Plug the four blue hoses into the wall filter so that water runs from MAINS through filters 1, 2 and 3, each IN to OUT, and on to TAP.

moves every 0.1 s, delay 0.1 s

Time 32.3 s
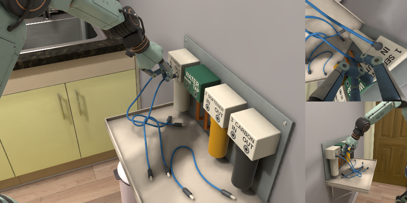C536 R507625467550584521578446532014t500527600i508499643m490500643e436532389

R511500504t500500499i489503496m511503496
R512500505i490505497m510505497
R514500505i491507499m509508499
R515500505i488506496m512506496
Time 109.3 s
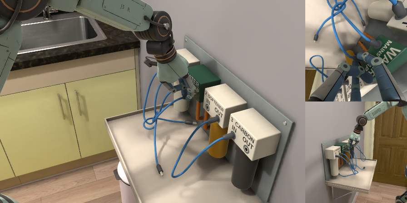C536 R521623437537592514586461533020t500528602i512504648m488505649e440527376

hold
hold
hold
R503500501
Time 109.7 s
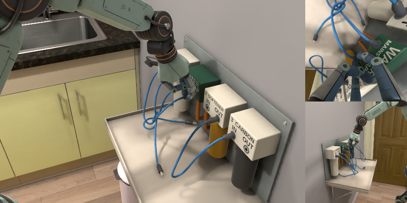C536 R521623437537592514586461533020t500528602i512503648m488504649e441527376

R506500503
R508500503
R508501503
R506501502
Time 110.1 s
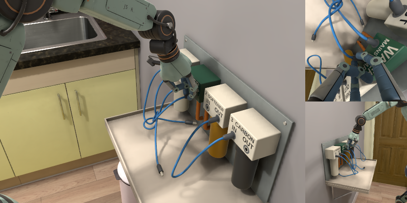C536 R523623438536592514586461533019t500528602i512500647m487501648e442529377

R504501501
hold
hold
hold
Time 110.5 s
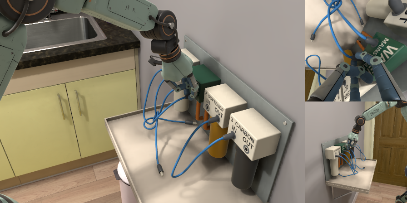C536 R524623438536592514586461533019t500528602i512499647m487500648e442529377

hold
hold
Rt500500499i506504500m494504500
hold
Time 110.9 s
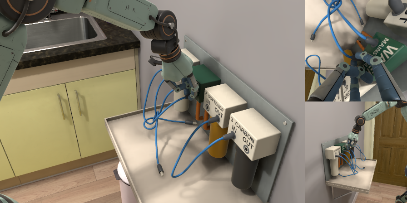C536 R524623438536592514586461533020t500528602i512499647m487500648e442529377

Rt500500501i506504500m494504500
Rt500500501i506505500m493505500
Rt500499498i504506500m498505500
Ri501506500m500505499
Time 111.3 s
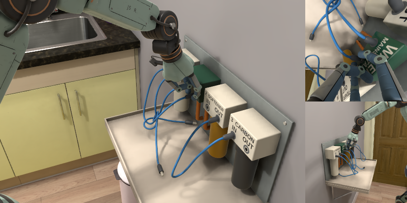C536 R524623439537592514586461533030t500528602i519505647m480506648e443529377

Rt500499497i500505500m502504499
Rt500500499i499503500
hold
Rt500500501m500501500
Rt500500501
Rt500500502
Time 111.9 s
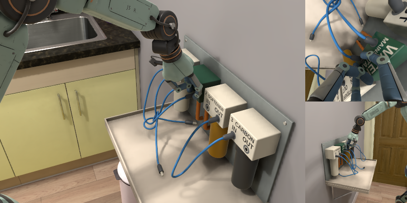C536 R524623439537592514586461533030t500528600i518510647m482510647e443529377

R499500500500500499500t500501502
R494502498502500495500t500501502
R489505496504499491500
R486506495504498490500
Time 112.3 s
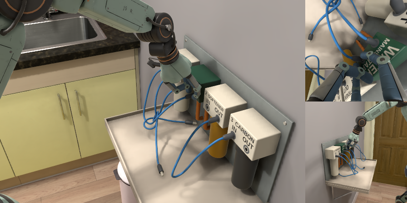C536 R522624438543589517583454532031t500529602i518510647m482510647e440527375

R487505495503498491500
R492503497502499495500
hold
hold
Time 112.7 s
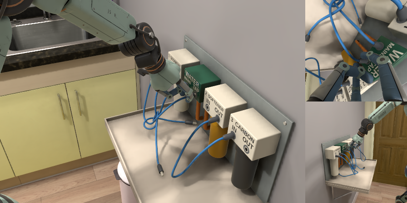C536 R519625437550584521578446532031t500529602i518510647m482510647e436524373

R500500500500500500500i494497501m506496501
Ri489494496m511494496
Ri488493495m512493495
Ri487493493m513493493
Ri489494494m511494494
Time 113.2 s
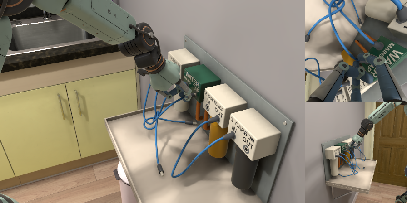C536 R519625436550584521578446532019t500529602i510506645m490506645e436524373

Ri488494493m513494492
R499500500i488495493
Ri488496493m512496493
Rm511496493
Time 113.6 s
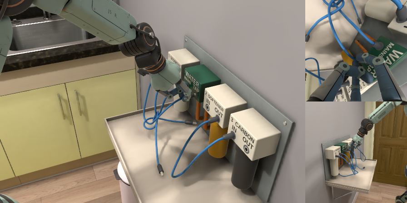C536 R519625437550584521578446532016t500529603i509503644m491503644e436524373

Rt500499497
Ri489497494
hold
R499500500
R503500501
R507499503
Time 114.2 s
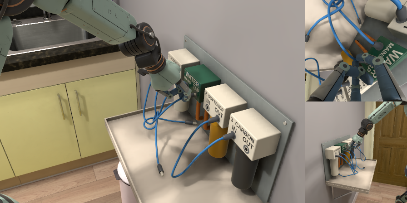C536 R519625437550584521578446532015t500528599i509502644m491503644e436524373

R509499504
R511499504t500500502i490501496m511500495
R512500504i491504497m510503496
R514500505i491506498m510505497
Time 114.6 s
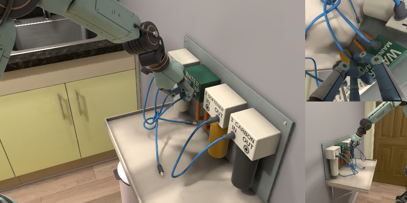C536 R522625438550584520578446532016t500528601i509494641m491495641e438526375

R515500505t500500498i492509499m509508498
R516500506i489507498m511506497
hold
hold
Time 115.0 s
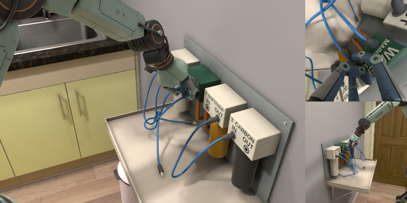C536 R525624439550584520578446532021t500528599i508490638m490490638e440527376

hold
hold
R506503502
R502503501
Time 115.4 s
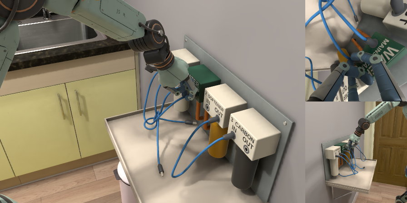C536 R525624439550584520578446532021t500528599i508490638m490490638e440527376

R499503499
R497503498
R495503498
R494502498t500500499
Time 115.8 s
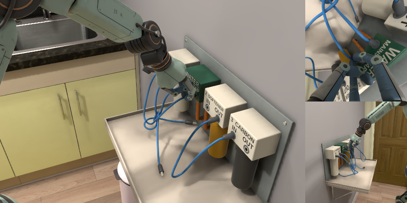C536 R523625438550584521578446532015t500528599i508496641m490496641e439526375

Ri488501495m513500494
R499501499i487498493m514497492
Rt500500501m515496491
Ri486497492
Rt500500502i507504500m493504500
Rt500500502i506504499m494504499
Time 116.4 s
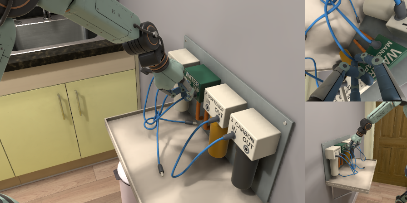C536 R522625438550584521578446532014t500528599i508500642m491500642e438525374

Rt500501502i506503499
Ri507505501m493505501
Rt500500499i507507504m494506504
Rt500499498i505506504m497506504
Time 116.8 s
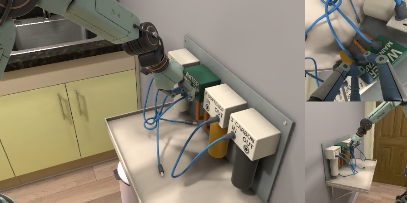C536 R521625437550584521578446532024t500528601i514504641m484504642e438525374

Ri502504503
Ri500502502m501502502
hold
Rt500500501
hold
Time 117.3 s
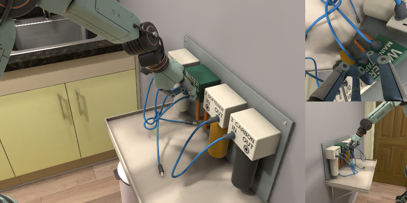C536 R521625437550584521578446532031t500528601i519510646m482510647e438525374

Rt500501501i499500500
Rt500501502
R499499499
R492495496
R485491491500502501500
R482494488502508504500
R482501486503514507500
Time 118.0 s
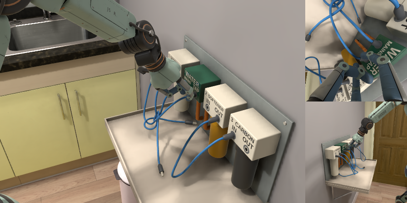C536 R518623435550584520578446531031t500529602i518510646m482510647e435523372

R485505487503517508500
R487508489503518507500
R488509489502518507500
R488510488502518507500
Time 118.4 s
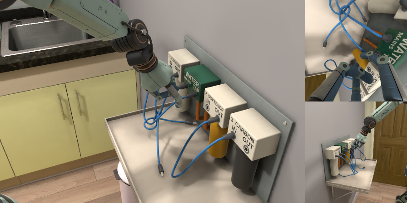C536 R511625429544589512589455505031t500529602i518510646m482510647e432521370

R487512487502518507500
R486514487502518506500
R486515486501519506500
R486517485501519505500
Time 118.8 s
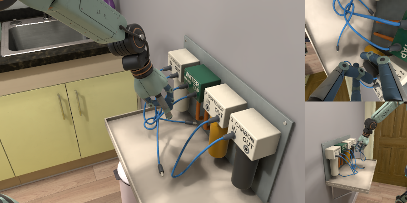C536 R505631423537593504591464479031t500529602i518510646m482510647e433522371

R485519484501518505500
R485520484500518505500
R487519485500519504500
R489518487500519504500
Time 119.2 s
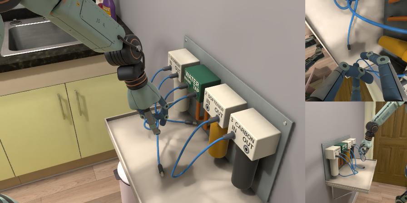C536 R498640416530595495584471453031t500529602i518510646m482510647e434523372

R490518487499519504500
R492518488499519503500
R495517491499519502500
R497516492498519502500
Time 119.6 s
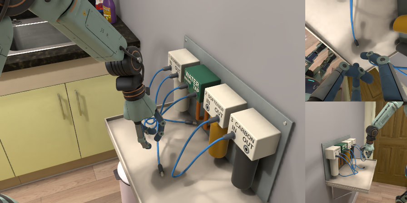C536 R494647411524596487570474434031t500528602i518510646m482510647e437525374

R499515494498519502500
R500514495498519502500
R502514496497519501500
R505514498497519501500
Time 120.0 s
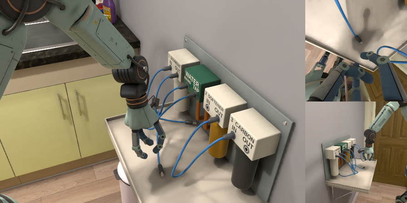C536 R493653408515597479549474417031t500529602i518510646m482510647e442529378

R511516500497518500500
R516517502497515500500
R516514504498508500500
R514510505499503500500
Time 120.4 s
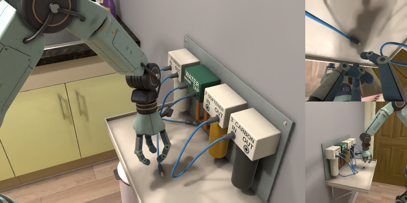C536 R498661407507595471524470408031t500529602i518510646m482510647e451539385

R508505503
R503502501
hold
hold
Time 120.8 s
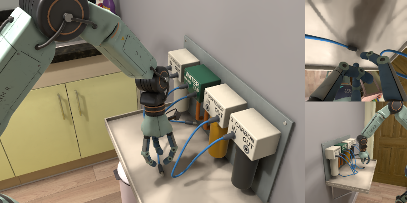C536 R502663409507595470523469408031t500529602i518510646m482510647e453541386

hold
hold
hold
R501506504501500500500
R502512509502501500500
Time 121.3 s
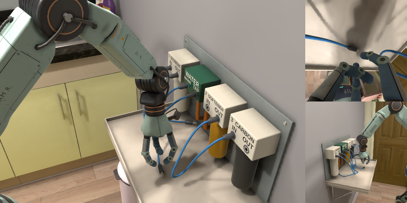C536 R501663409507595470523470408031t500529602i518510646m482510647e453541386

R502517510503501500500
R502519508504501500500
R501516505
R500512502
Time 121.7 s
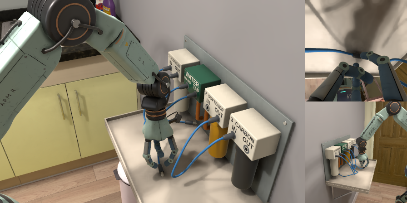C536 R502670412506596474522473406031t500528602i518510646m482510647e456545389

hold
R500502500
hold
hold
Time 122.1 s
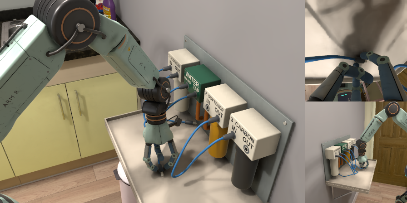C536 R502673413507597475522474406031t500529602i518510646m482510647e457547390

Ri494496501m506497501
hold
Ri494496500m506497500
Ri494497499m507496499
Ri491496498m508495498
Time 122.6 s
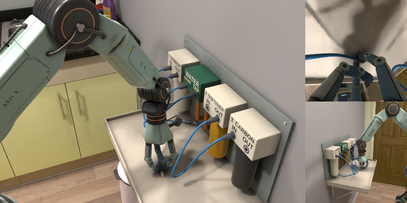C536 R502673413507597475522474406024t500529602i514507648m486508648e457547390

Rm508496499
Ri489498498m510497498
Ri486499496m513497496
Ri484499493m517497492
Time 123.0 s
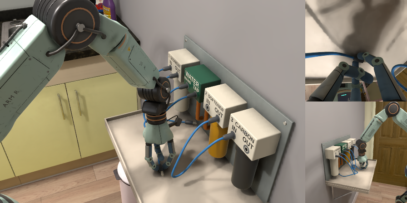C536 R502673413507597475522474406022t500529602i512505649m487505649e457547390

Ri484500493m517499493
hold
hold
R496493497
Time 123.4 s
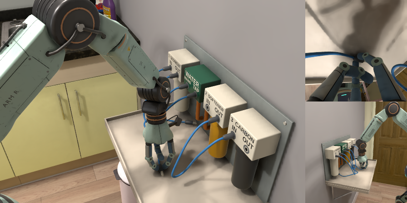C536 R502673413507597475522474406021t500529602i512506649m487506649e457547389

R491483494
R485473488501498501500
R481466482501496501500
R479463476501492501500
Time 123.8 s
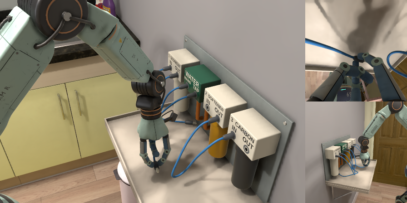C536 R497664409507597476524475406021t500528602i512506649m487506650e452540386

R479463473501488501500
R481464472502484501500
R483467473502482501500
R485470474501482501500
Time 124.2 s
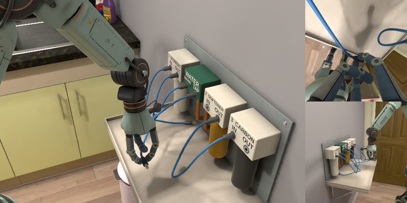C536 R488646396512598482546478414021t500529602i512506649m487506650e436522369

R488472475501482500500
R491473476501482500500
R494474476501482500500
R498475478501482499500
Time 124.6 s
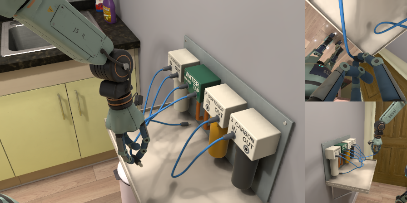C536 R485636387516598487565479427021t500528602i512506649m487506650e425516359

R500477480500482499500
R503479481500482499500
R506480482500482499500
R509482484499482498500
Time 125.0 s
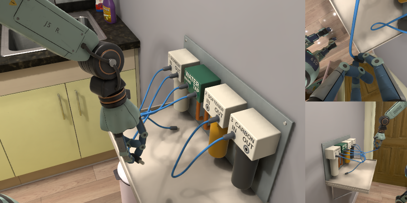C536 R486624377521598494584479450022t500529602i512507649m487506650e410512348

R512485485499482498500
R515487487499482497500
R517489489499482497500
R519491491499482497500
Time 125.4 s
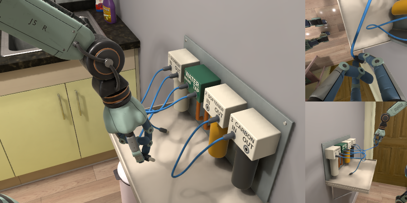C536 R491619372526597499592475471022t500529602i512508649m487506649e407512347

R522493492499482496500
R525496494499482496500
R526499495498482496500
R529501498498482495500
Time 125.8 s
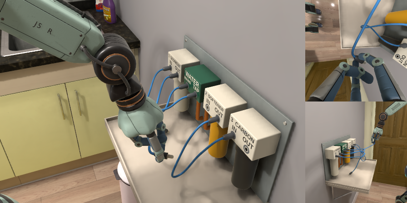C536 R503616369531595506595469501022t500529602i512508649m488506649e411512348

R531503500498482495500
R535506501498483495500
R540508503498483495500
R543510506499487495500
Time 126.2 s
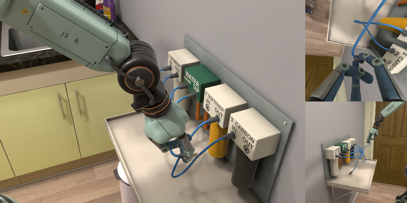C536 R516618370535593511590464523022t500529602i512508649m488506649e420514350

R544511508499490496500
R539511509
R533509509
R524506507500500499500
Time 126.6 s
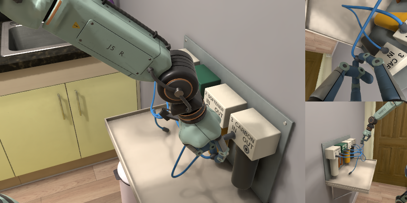C536 R536623374537592514585461534022t500529602i512508649m488506649e439521353

R516504505
R508502503
R503501501
hold
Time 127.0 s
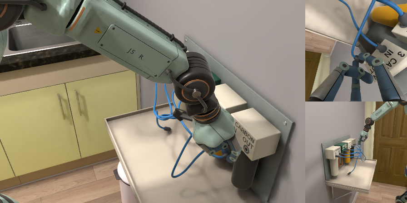C536 R540624376537592514585460535022t500529602i512508649m488506649e443523354

hold
hold
hold
hold
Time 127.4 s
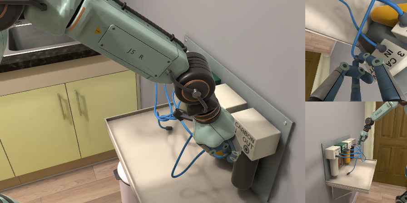C536 R540624376537592514585460534022t500529602i512508649m488506649e443523354

hold
hold
hold
R500499500500499500500
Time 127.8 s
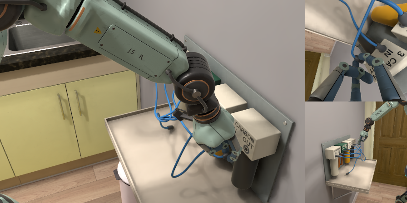C536 R540624376538592514585460534022t500529602i512508649m488506649e443523354

R503498501499495504500
R507497501497491507500
R509498501496490509500
R507498501497491508500
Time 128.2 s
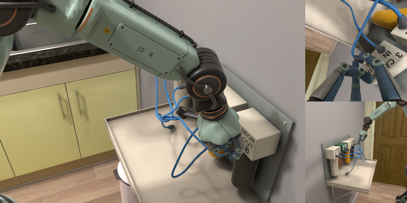C536 R542623376530594515584467543022t500529602i512508649m488506649e446525354

R504499501498494505500
hold
hold
R501499500
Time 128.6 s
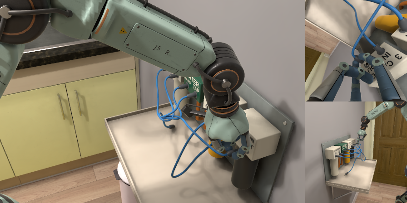C536 R543623376523596514582473550022t500528602i512508649m488506649e450528355

hold
R500500500
hold
hold
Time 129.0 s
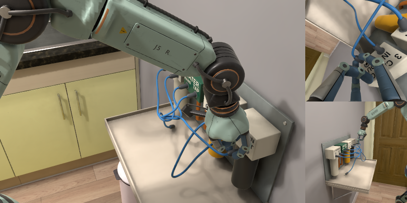C536 R543623377523596514582473550022t500529602i512508649m488506649e450528355

hold
R503500501
R505500502500501501500
R504501501
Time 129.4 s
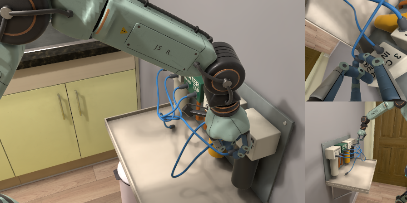C536 R544623377522596514583474550022t500528602i512508649m488506649e451529355

R503501501
R503500501
hold
R502500500
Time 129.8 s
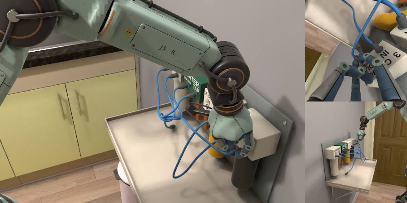C536 R545623377522597514583474549022t500529602i512508649m488506649e452529355

R502500499
hold
hold
R500500499
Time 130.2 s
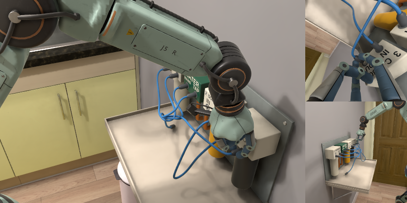C536 R546623377522597514583474549022t500528602i512508649m488506649e453530355

hold
hold
R504500501
R507500502
